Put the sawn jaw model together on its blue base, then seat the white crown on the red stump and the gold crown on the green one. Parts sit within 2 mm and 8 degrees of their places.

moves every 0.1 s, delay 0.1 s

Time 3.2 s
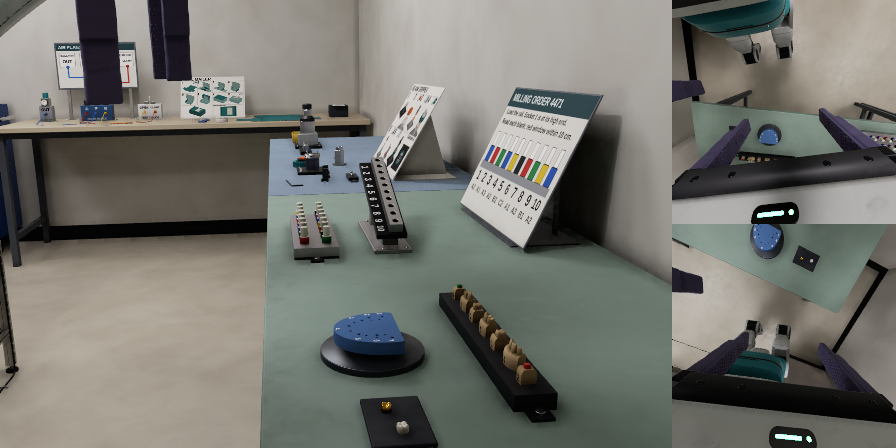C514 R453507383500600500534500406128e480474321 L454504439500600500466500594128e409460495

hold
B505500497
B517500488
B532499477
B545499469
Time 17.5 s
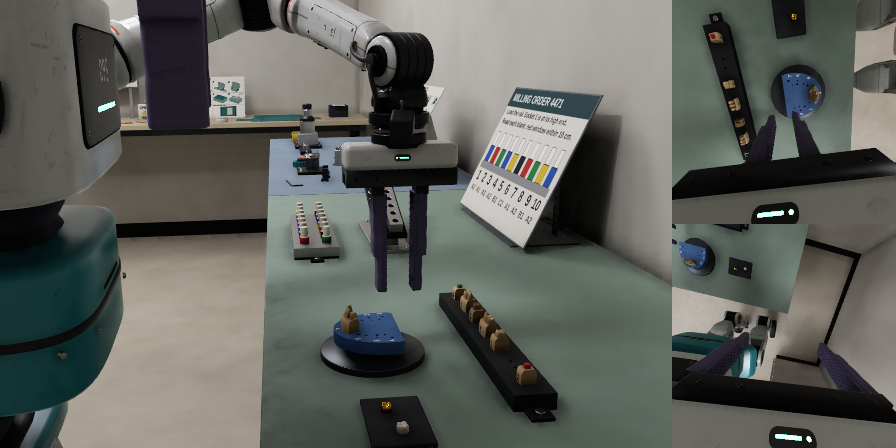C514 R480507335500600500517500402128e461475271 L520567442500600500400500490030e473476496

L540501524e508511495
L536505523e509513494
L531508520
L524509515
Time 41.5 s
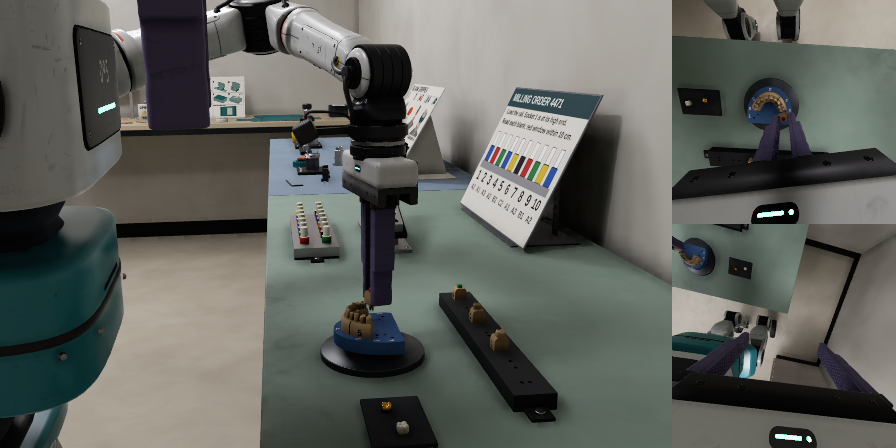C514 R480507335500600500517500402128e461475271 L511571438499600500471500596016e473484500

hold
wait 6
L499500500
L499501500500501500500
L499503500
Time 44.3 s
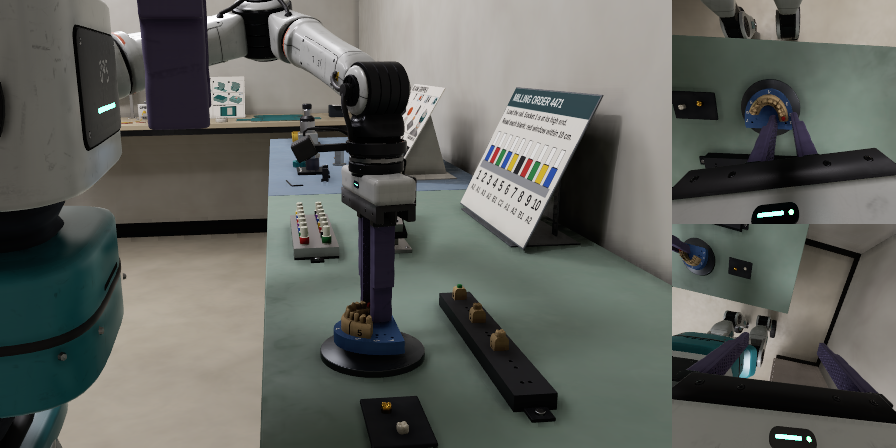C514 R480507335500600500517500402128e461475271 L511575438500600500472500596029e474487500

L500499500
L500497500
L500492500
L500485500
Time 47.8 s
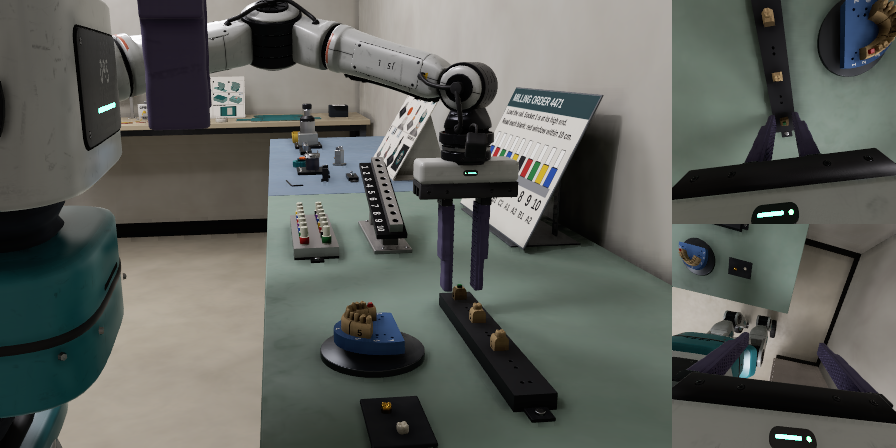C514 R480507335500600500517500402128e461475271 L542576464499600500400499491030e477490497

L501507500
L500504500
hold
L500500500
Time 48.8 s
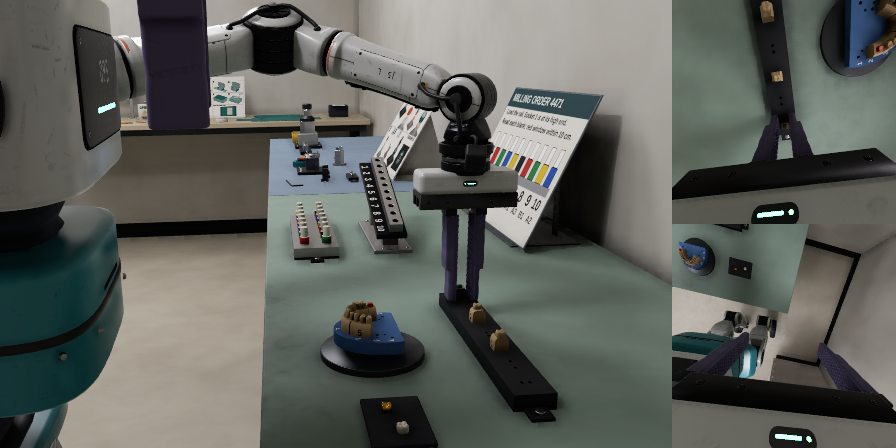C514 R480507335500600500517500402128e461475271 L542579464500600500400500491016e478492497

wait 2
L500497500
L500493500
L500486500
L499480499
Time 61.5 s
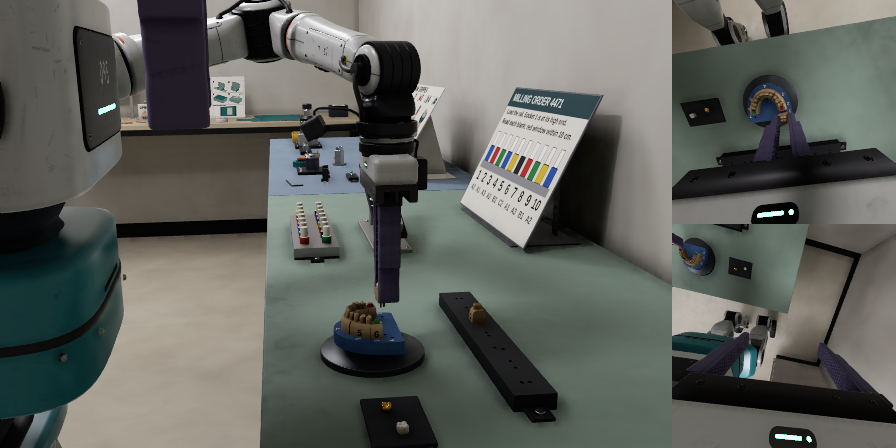C514 R480507335500600500517500402128e461475271 L514570438500600500491500600016e474487500

L499504500
L499502500
hold
hold
hold
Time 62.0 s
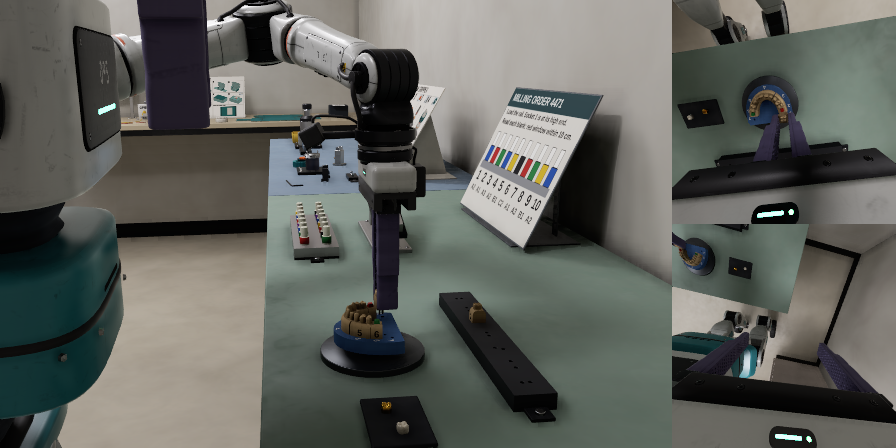C514 R480507335500600500517500402128e461475271 L514572438500600500490500600016e474488500

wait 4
L500502500
L500503501500501500500
L500504501
L500505500
L500505500
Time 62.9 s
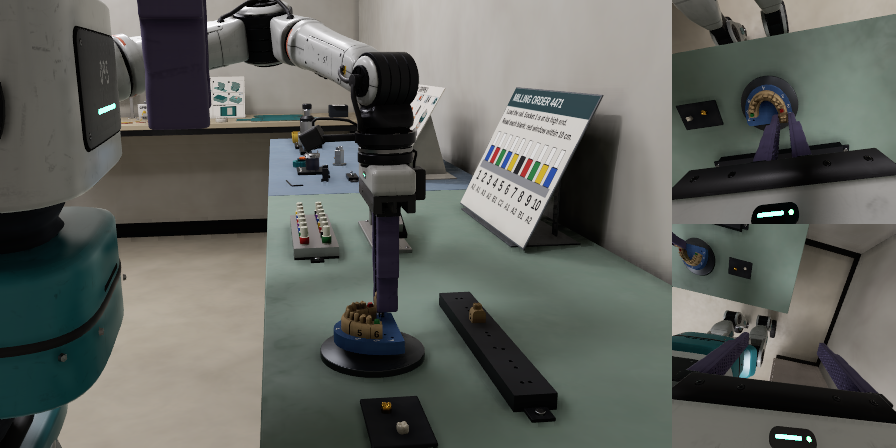C514 R480507335500600500517500402128e461475271 L514573439500600500491500600016e474489501

L500505500
L500505500
L500504500
hold
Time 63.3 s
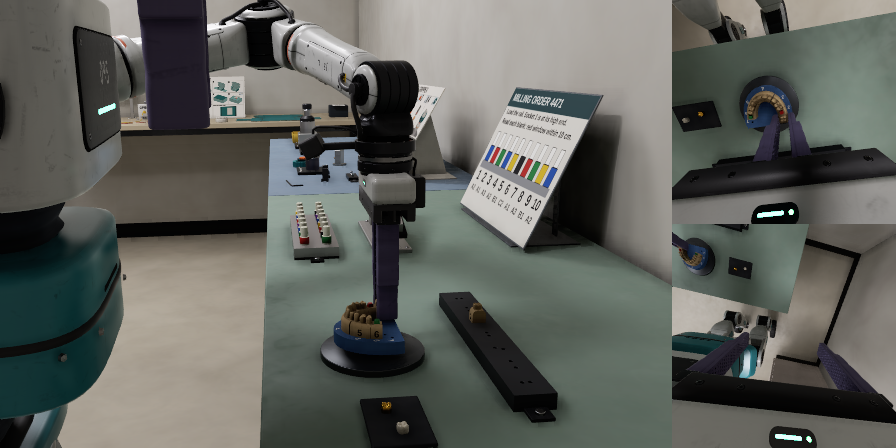C514 R480507335500600500517500402128e461475271 L514575438500600500491500600016e475490501

hold
L500500500
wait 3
L500500500500500500515
L500500500500500500510
hold
hold
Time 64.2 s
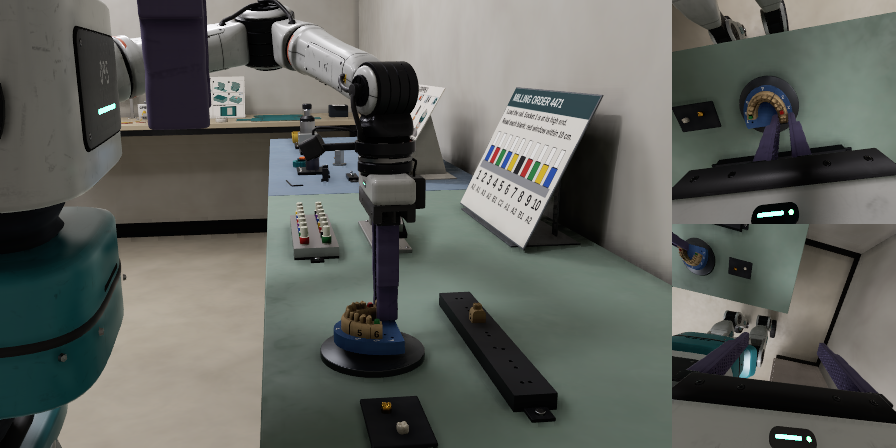C514 R480507335500600500517500402128e461475271 L514575438500600500491500600021e475490500

hold
L500498500
L500495500
L500489500
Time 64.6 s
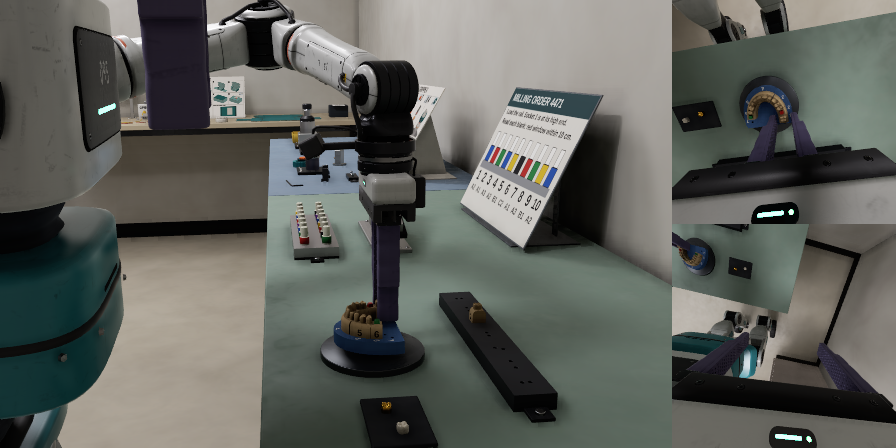C514 R480507335500600500517500402128e461475271 L514574438500600500491500600026e475490500

L501483500500500500504
L503485500500497500500
L505491501500492501500
L508495501500487500500
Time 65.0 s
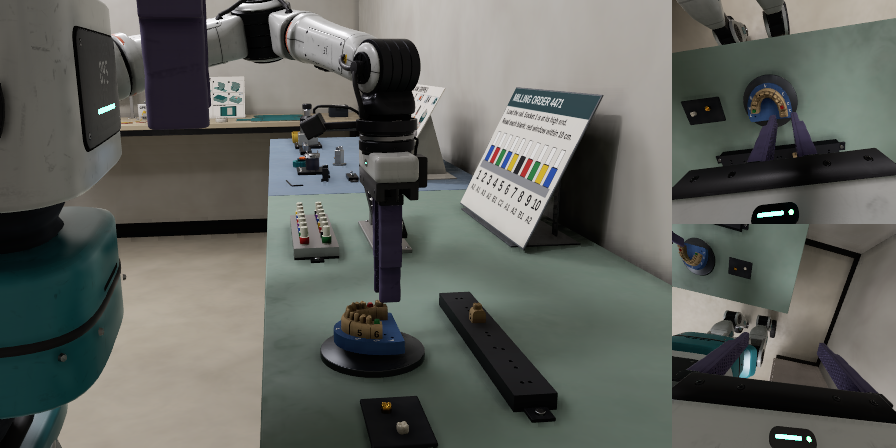C514 R480507335500600500517500402128e461475271 L515569439500600500488500599026e474487501

L511497502500483500500
L514498502500478500500
L516500503500475500500
L518500503500473500500
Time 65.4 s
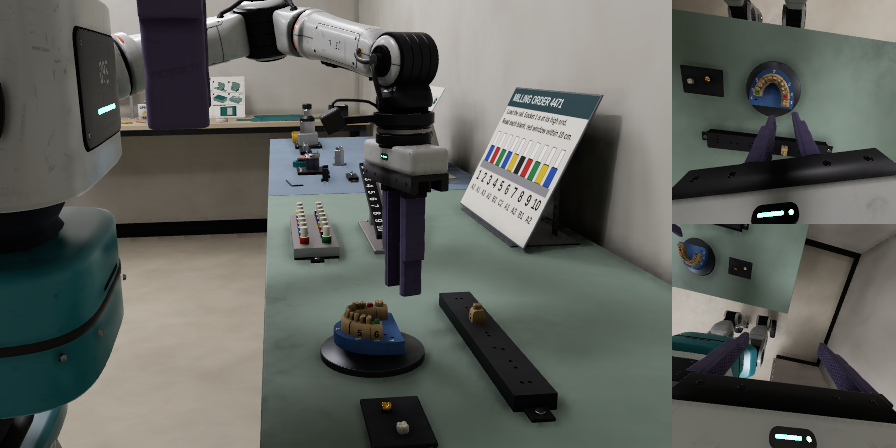C514 R480507335500600500517500402128e461475271 L520567439500600500460500591030e475487499

L520500503500471500500e505496490
L520500503500469500500
L521500503500468500500
L521500503500469500500
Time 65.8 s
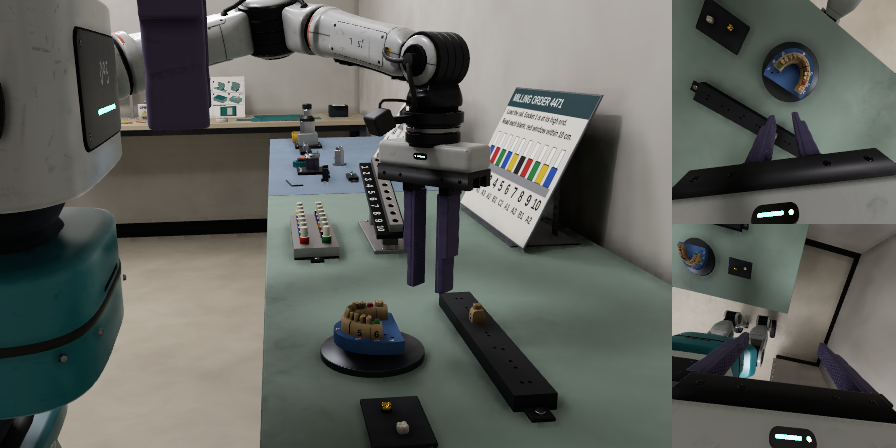C514 R480507335500600500517500402128e461475271 L529567441499600500423500564030e477486495

L520500504500470500500
L519500503500471499500
L518501503500473499500
L516503502500476500500
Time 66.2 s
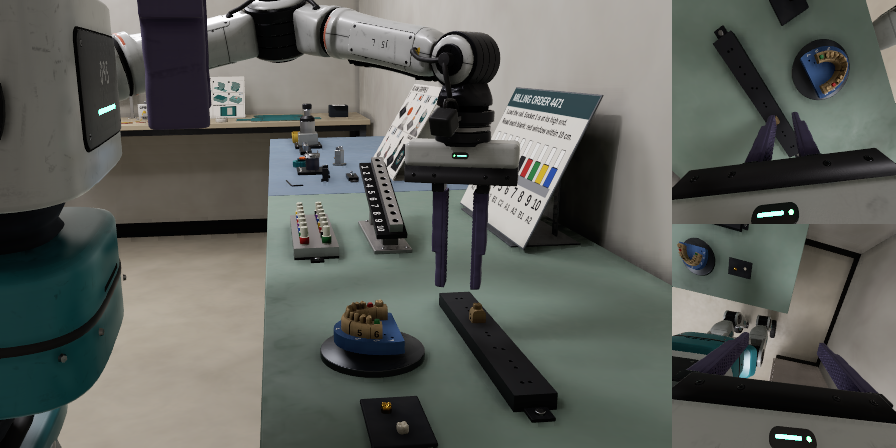C514 R480507335500600500517500402128e461475271 L538567442500600499403500523030e480487490

L514506502500479500500
L510508502500484499500
L507509502500489499500
L505508501500494499500
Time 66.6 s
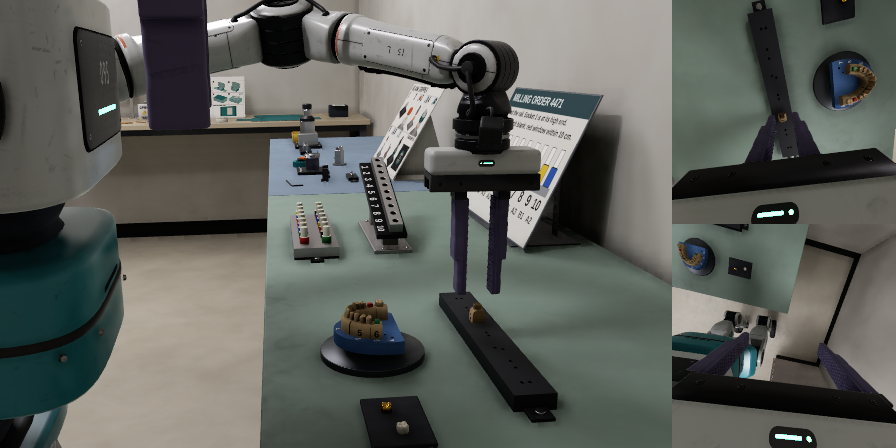C514 R480507335500600500517500402128e461475271 L543570443500600499400500494030e482489487

L502505500
L500503500500500500500
L500501500
hold
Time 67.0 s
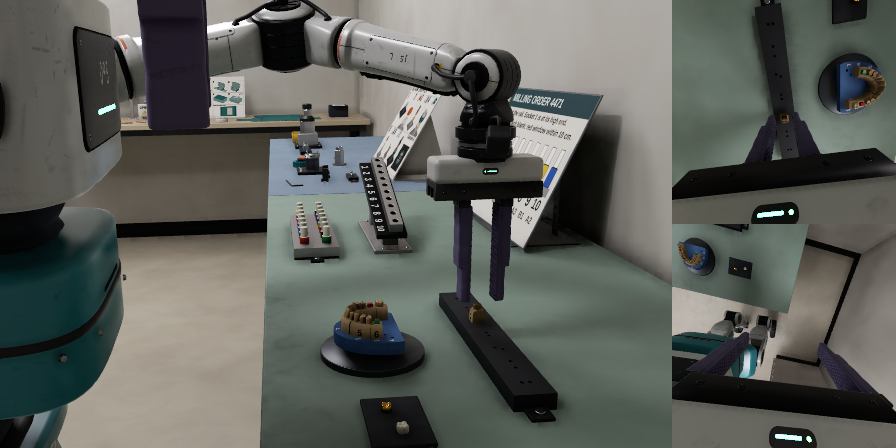C514 R480507335500600500517500402128e461475271 L544572443500600499400500491030e483491486

hold
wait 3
L499505500501500500500
L499510500
L499513500501500500500
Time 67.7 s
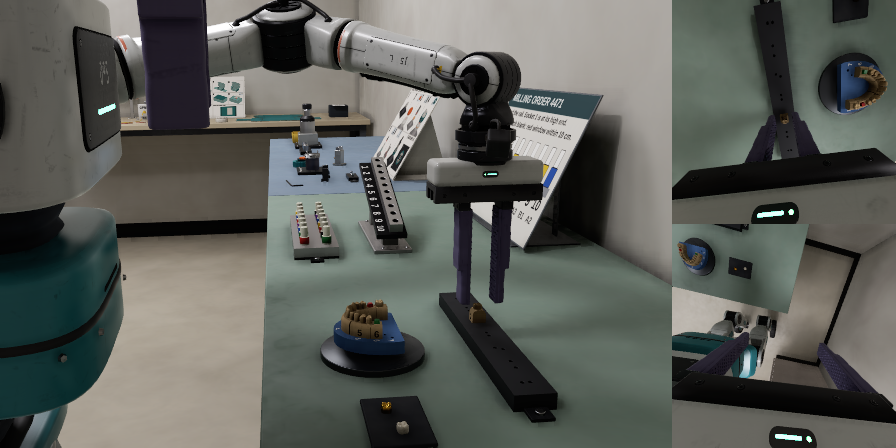C514 R480507335500600500517500402128e461475271 L544573443500600500400500491030e483491486

L500512500
L500510500
L501507500
L500504500
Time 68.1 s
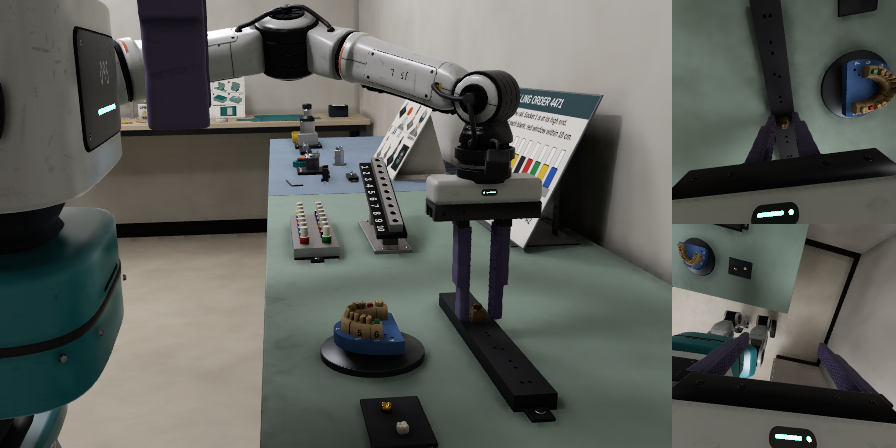C514 R480507335500600500517500402128e461475271 L543578443500600501400500491030e484493485

hold
hold
L500500500500500500478
hold
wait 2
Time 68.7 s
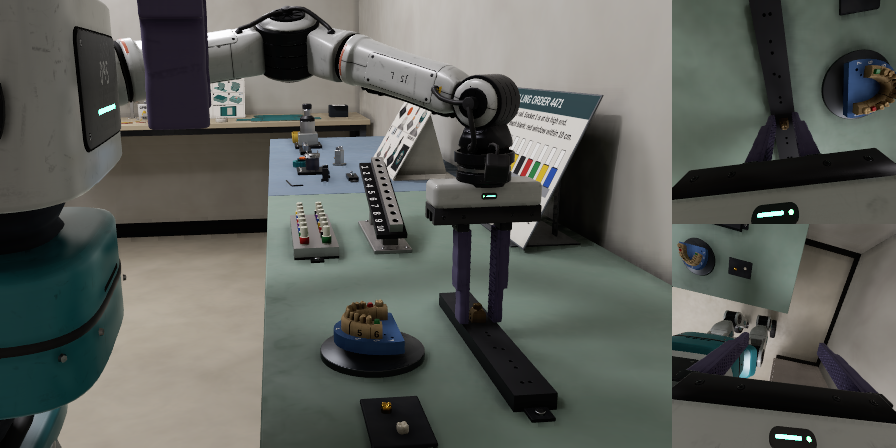C514 R480507335500600500517500402128e461475271 L543579443500600501400500491030e484494485

hold
hold
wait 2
L500497500
L500493500
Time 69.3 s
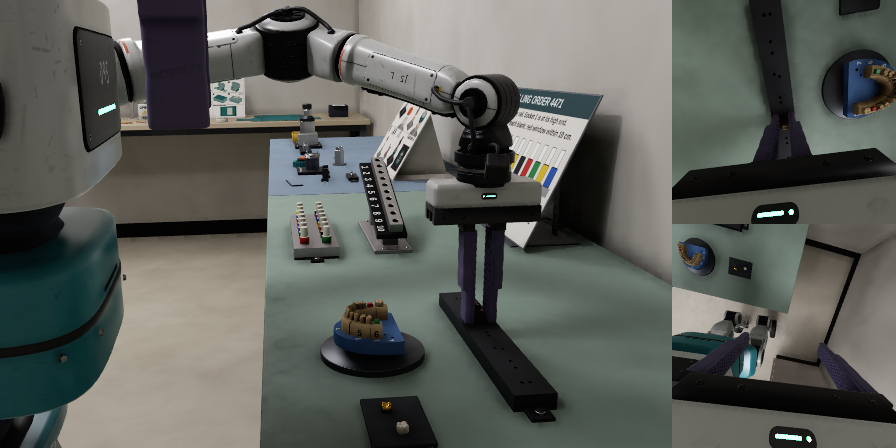C514 R480507335500600500517500402128e461475271 L543579443500600501400500491016e484494485

L500486500e498490500
L500480500500499500500e498487499
L498476498500496500500
L495476497500492500500
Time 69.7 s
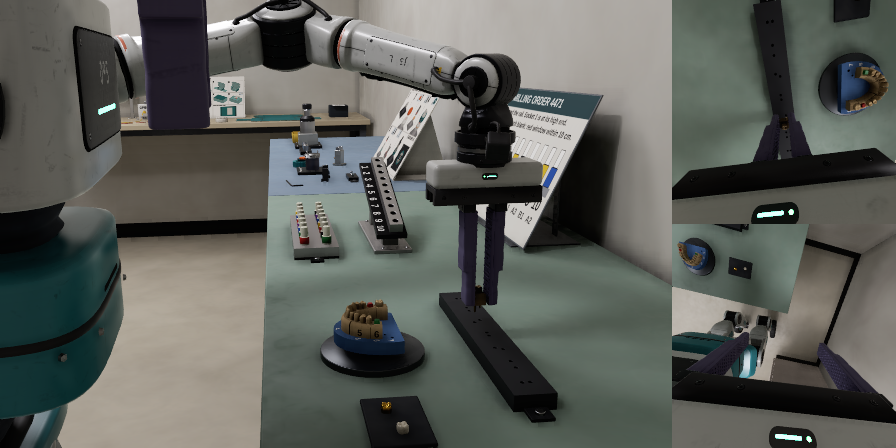C514 R480507335500600500517500402128e461475271 L543572443500600501401500489016e483490485

L492481495500486500500
L489487492500481501500
L487493491500478501500
L484498490500475500500
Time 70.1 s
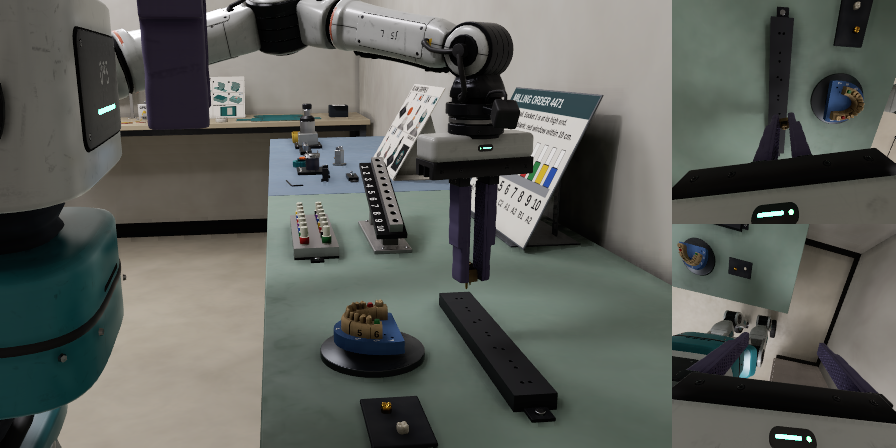C514 R480507335500600500517500402128e461475271 L539564440500600501406500466016e482485486

L483500489499472500500
L482500487499470500500
L482500487500469500500e496487498
L481500487500469500500e496486497
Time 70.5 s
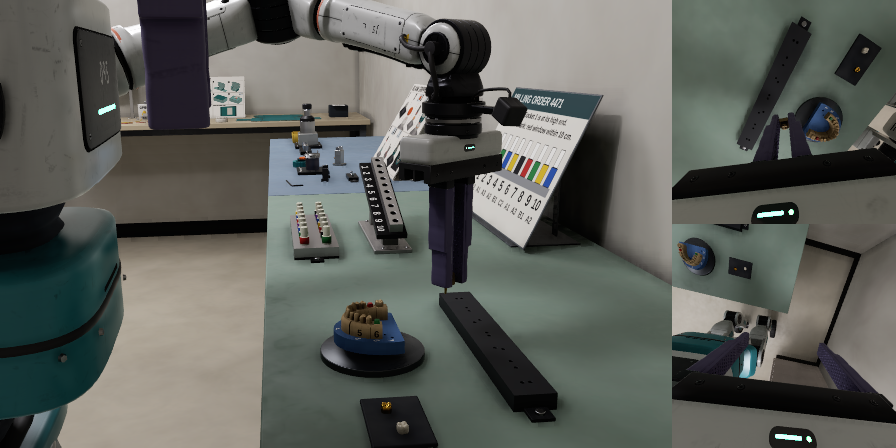C514 R480507335500600500517500402128e461475271 L532564435500600500429500430016e480481487

L481500487500469501500e496487497
L482500488500469501500
L483500488500471500500
L484500489500473500500
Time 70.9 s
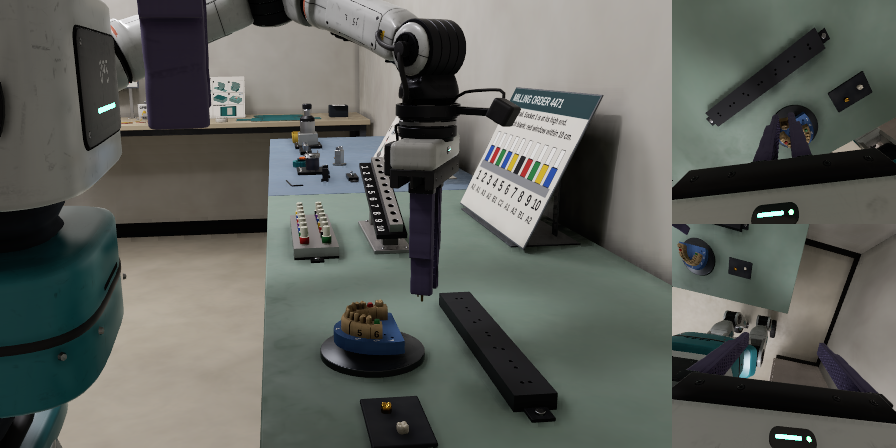C514 R480507335500600500517500402128e461475271 L524564430500600500469500405016e478475485

L486500490500476500500
L488500492500480500500
L491502494499485500500
L494504496499490500500
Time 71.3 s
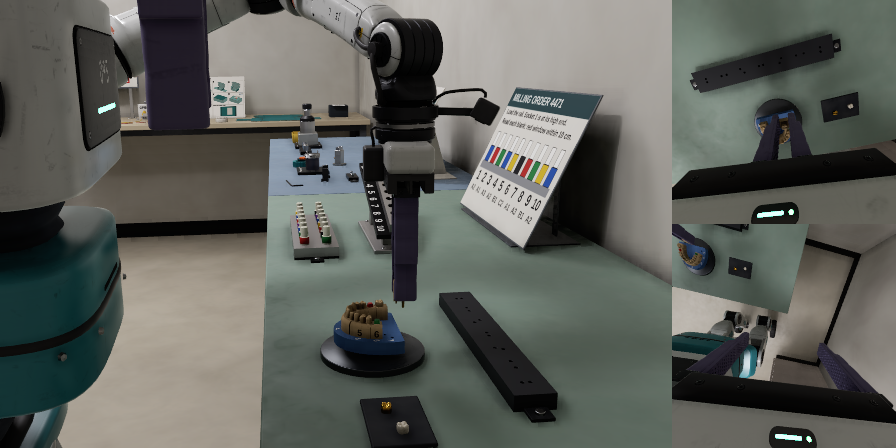C514 R480507335500600500517500402128e461475271 L518565426500600500502500400016e477471483

L495509498500494500500
L496512499
L497513499
L498511500
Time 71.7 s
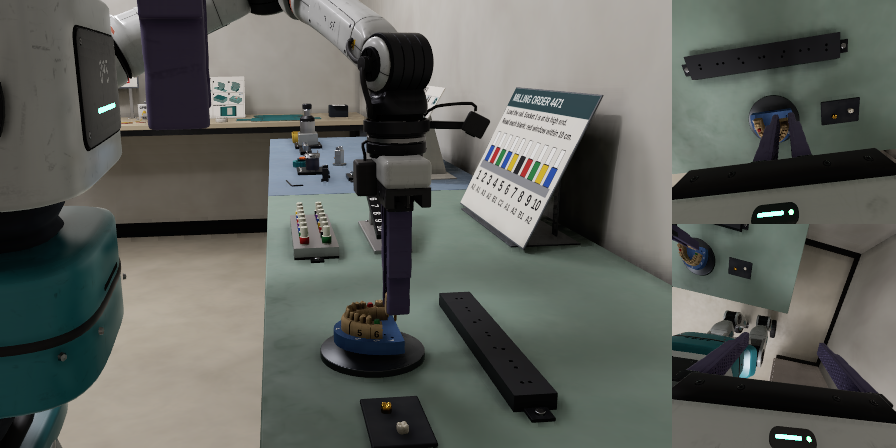C514 R480507335500600500517500402128e461475271 L516569425500600500510500400016e478471482

L499507500
L500504500
L500502500
hold
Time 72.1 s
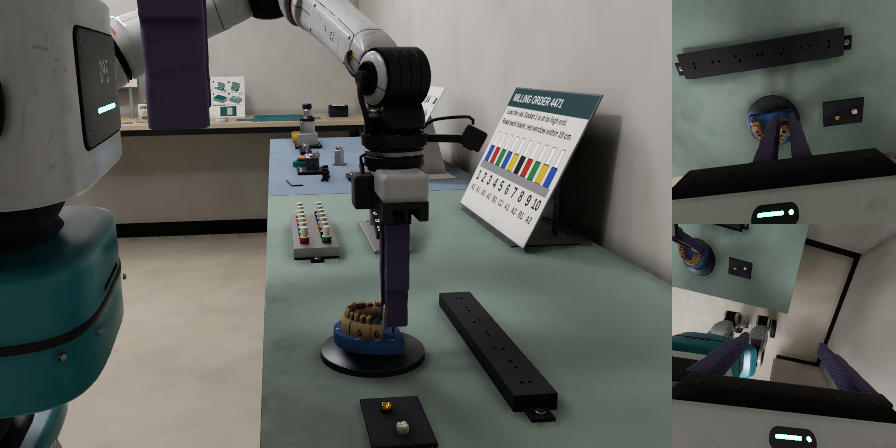C514 R480507335500600500517500402128e461475271 L515572425500600500510500400016e478473482

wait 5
L500501500
L499502500
L499503500500501500500
L499504500
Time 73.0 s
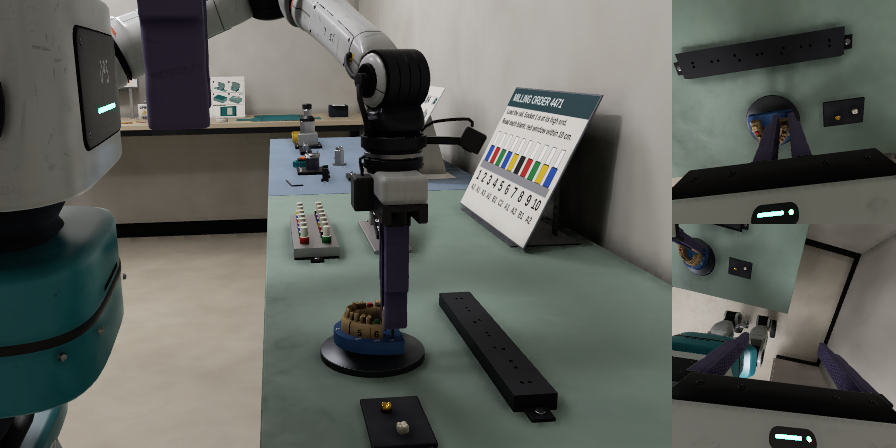C514 R480507335500600500517500402128e461475271 L515572425500600500510500400016e479473482

L500505500
L500505500
L500505500
L500505500
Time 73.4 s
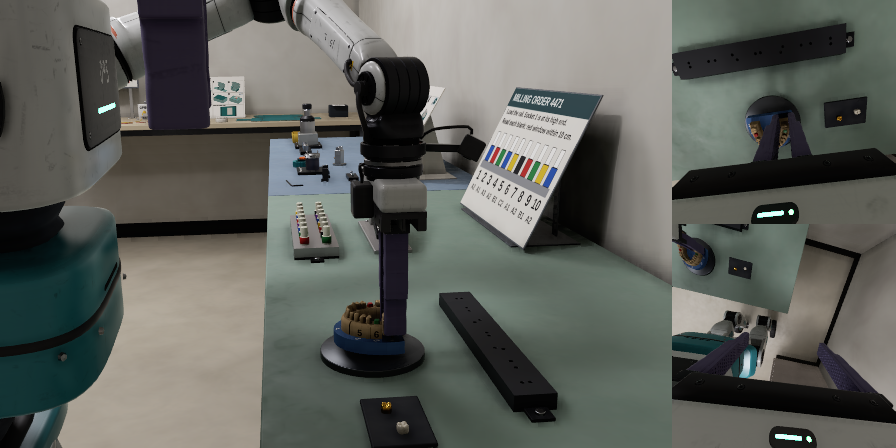C514 R480507335500600500517500402128e461475271 L515574425500600500509500400016e479474482

L500504500
hold
hold
L500502500500500501515
L500502500500500501510
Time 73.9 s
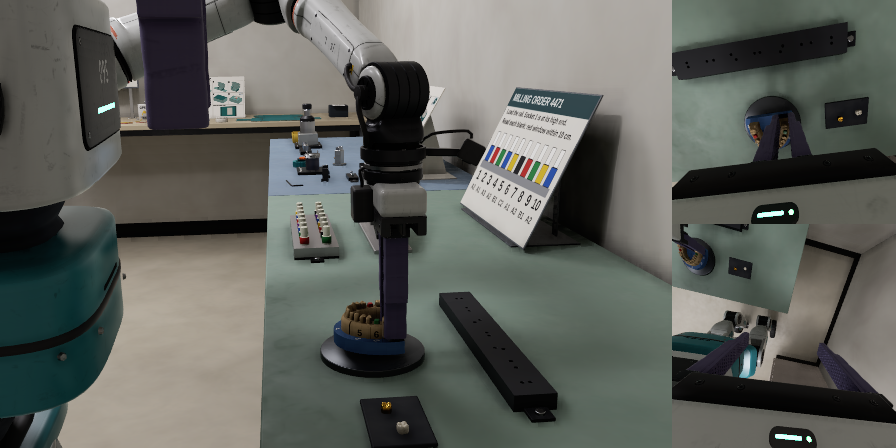C514 R480507335500600500517500402128e461475271 L515575425500600500509500400016e479474482

L500502500500500500500
hold
L500499500
L500496500
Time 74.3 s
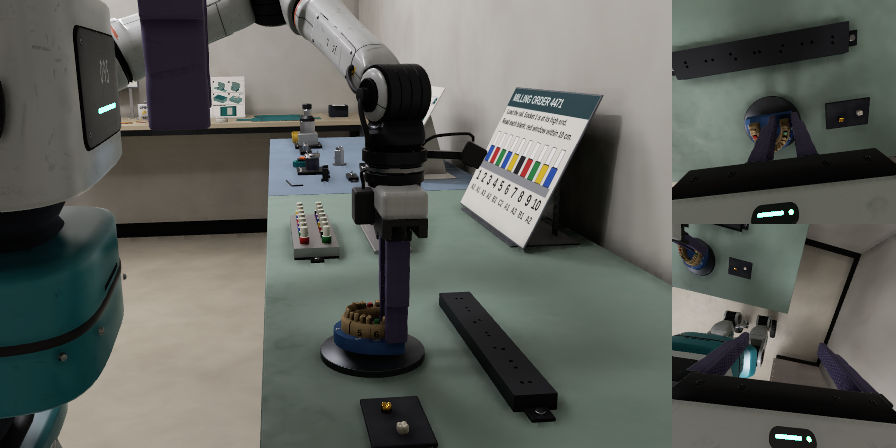C514 R480507335500600500517500402128e461475271 L515576425500600500509500400026e480475482

L500492500
L500486500
L500482499500501500496
L500486496500504498500e495489497
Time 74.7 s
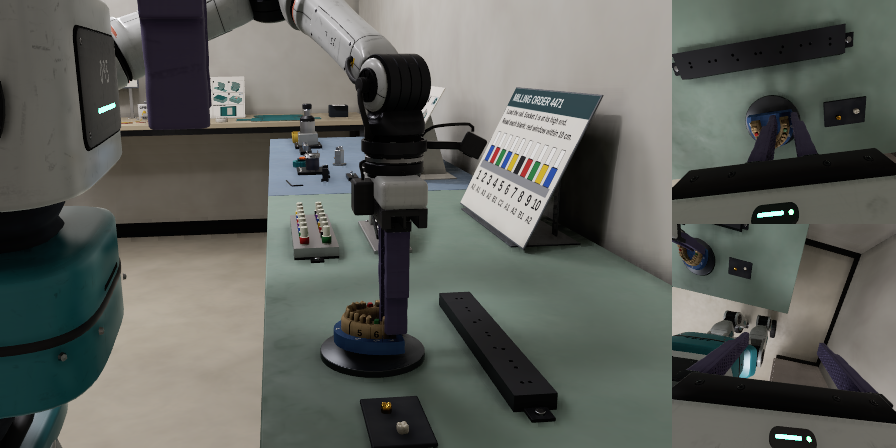C514 R480507335500600500517500402128e461475271 L515572425500600500509500400026e479473482

L501492492500508496500e497491494
L501495486500514494506
L501497481500519492500
L502498478499523489500
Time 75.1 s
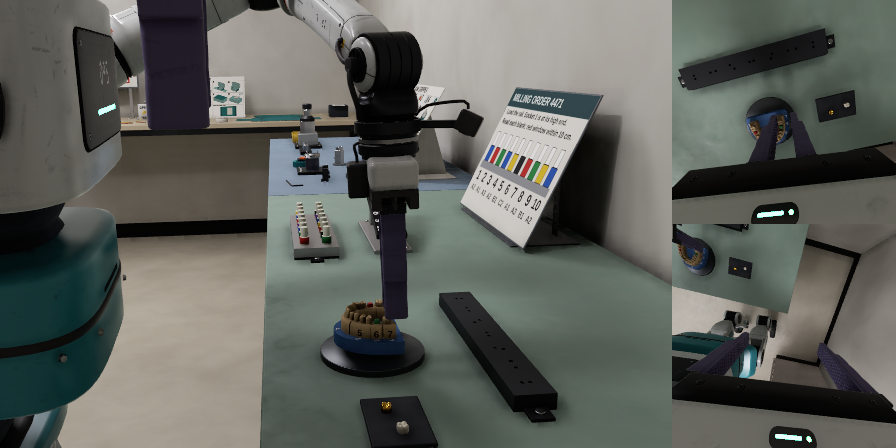C514 R480507335500600500517500402128e461475271 L515568421505600500496500400022e477470481

L502499474497527488500
L501499471495529488500
L501499469493530489500
L501499468492530489500
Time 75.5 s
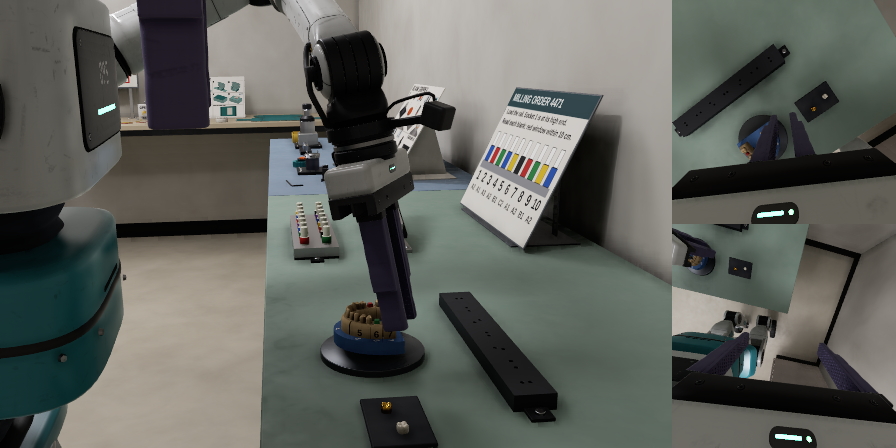C514 R480507335500600500517500402128e461475271 L516567410521597491457501410022e477469479

L500499467491530489500
L498499468490529491500e503515511
L498499471490527493500e504518512
L498504474490524494500e506524511
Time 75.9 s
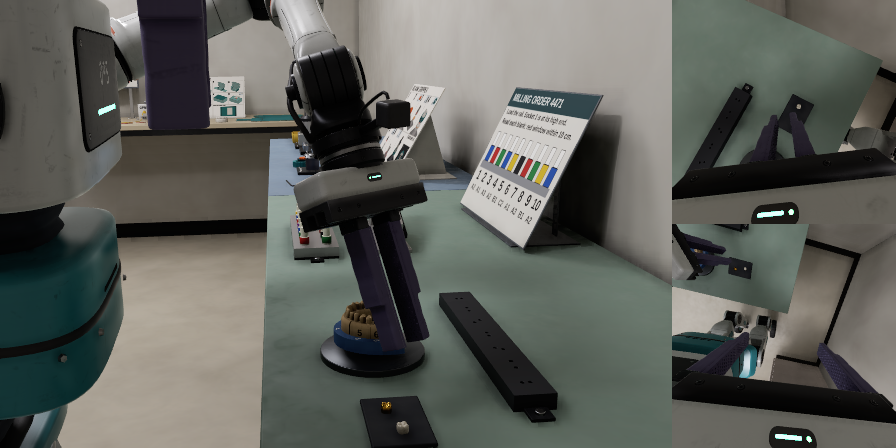C514 R480507335500600500517500402128e461475271 L516567395526591467422500438022e479474483

L498511477491521496500e508529508
L498517483493516497500e507529506
L498519488495511498500e506525502
L498517494497506499500e504517500
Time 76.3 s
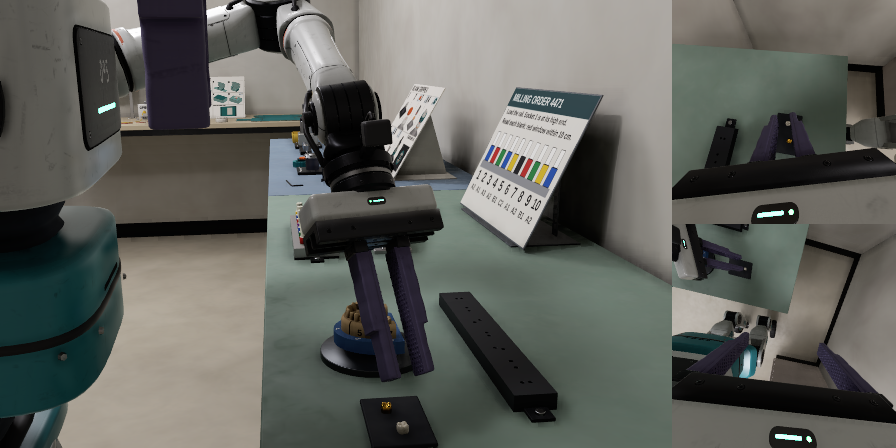C514 R480507335500600500517500402128e461475271 L515571385519584449406500466022e482485486

L499514498e503509498
L500509500
L500505500
hold
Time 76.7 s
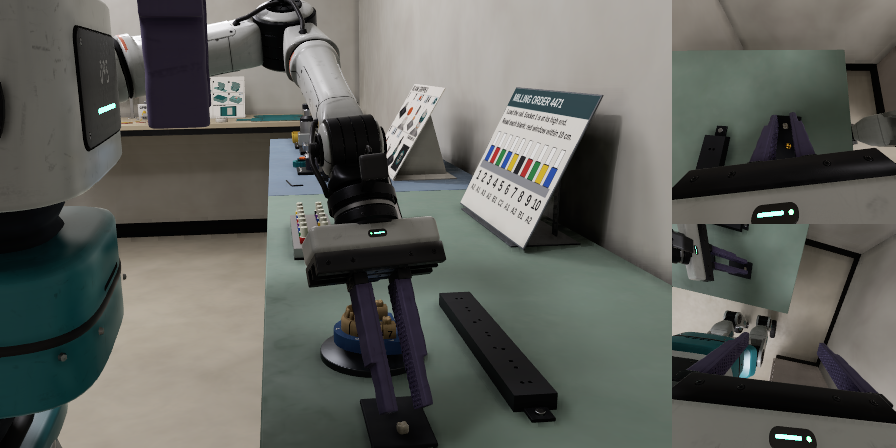C514 R480507335500600500517500402128e461475271 L515577384517582445404500471022e483490486

hold
hold
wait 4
L500502500
L500504500
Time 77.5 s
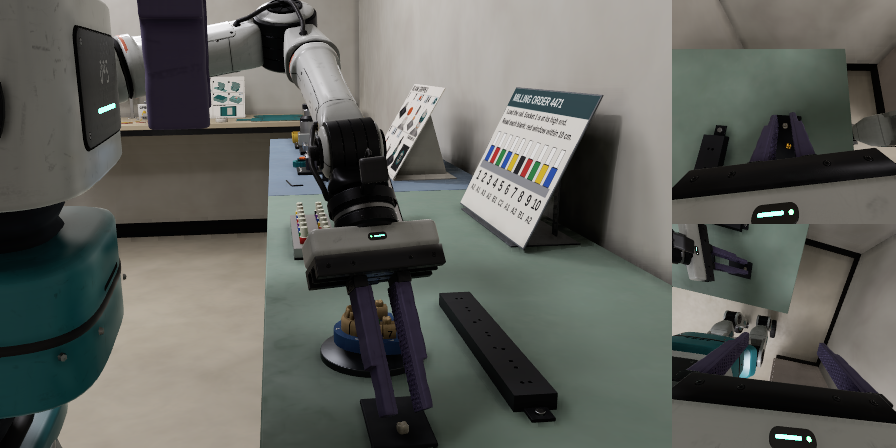C514 R480507335500600500517500402128e461475271 L515577384517582446404500471022e483491486

L500507500
L500507500
L500506500
L500504500
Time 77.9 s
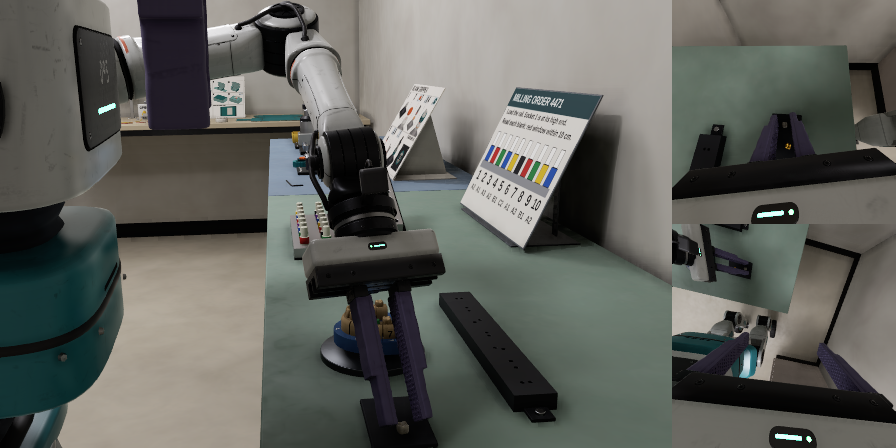C514 R480507335500600500517500402128e461475271 L515580384517582446404500471022e484492485

hold
hold
L500500500500500500478
hold
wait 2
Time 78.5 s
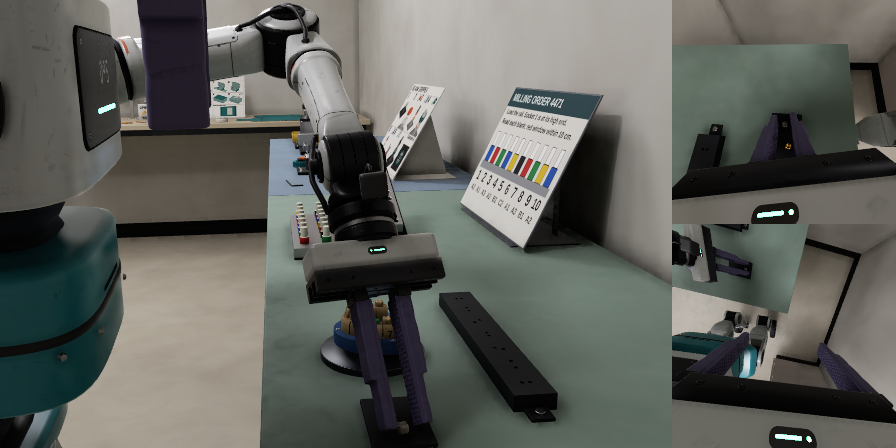C514 R480507335500600500517500402128e461475271 L515581384517582445404500471022e484493485

hold
hold
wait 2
L500496500
L500491500
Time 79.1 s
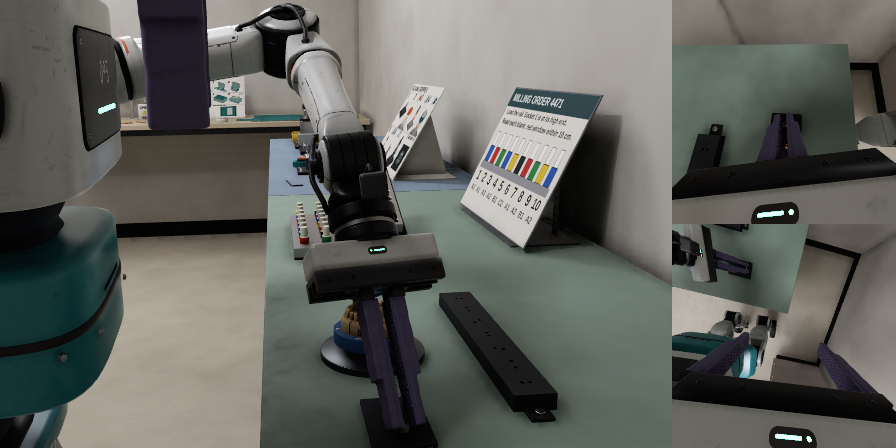C514 R480507335500600500517500402128e461475271 L515581384517582446404500471010e484493485

L500483500
L499476501500501500500
L499473504500504500500
L498474508500509500500
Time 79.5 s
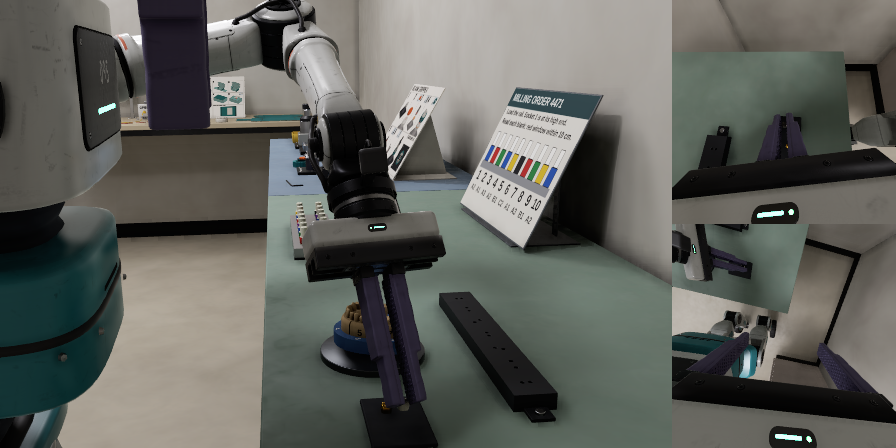C514 R480507335500600500517500402128e461475271 L515574384517582445404500471010e482489487

L498478515500514501500
L497485520500518501500
L496493524500522500500
L495498528500526500500
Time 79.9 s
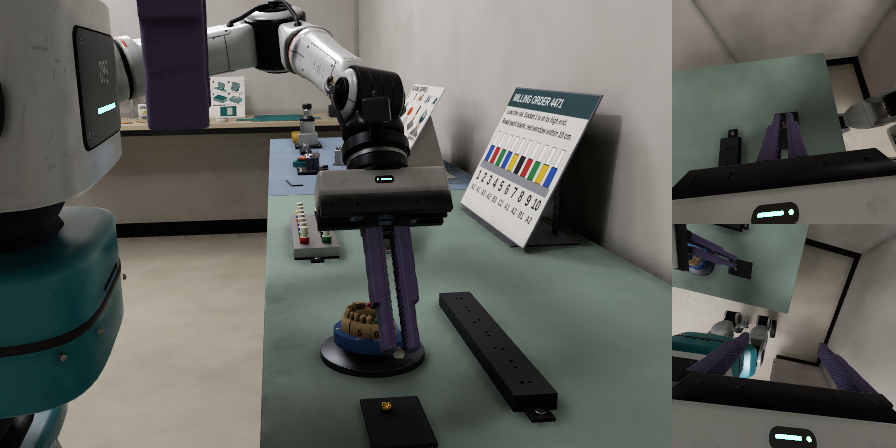C514 R480507335500600500517500402128e461475271 L514564390505582443400500490010e479492495

L494500531500529500500
L494500534500531500500
L494501536500532500500
L494501537500532500500
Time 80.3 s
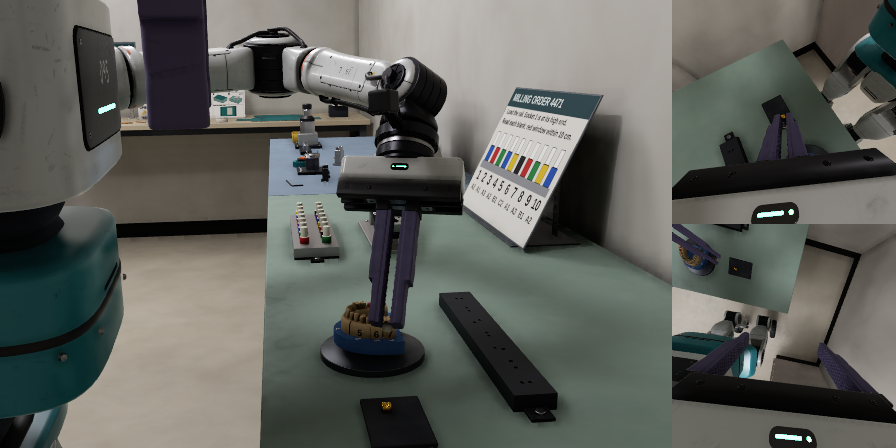C514 R480507335500600500517500402128e461475271 L511563404482582446405500532010e477501499

L495501537501532500500
L496501537501532500500e508499486
L496501535501530500500e508498486
L497501533501527500500e507498487
